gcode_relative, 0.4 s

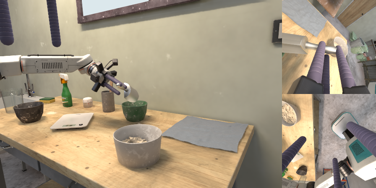R 431 61 366, 0 0 -100, 0 -100 0, 116. L 689 469 194, 53 -74 -42, -25 -61 75, 31. Camera 523 -345 335, 29 94 -20, 95 -31 -5

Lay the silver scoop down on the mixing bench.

T2 G91 G1 X-27.9 Y-2.0 Z-0.1 A10.1 B8.9 C-7.3 S23.0
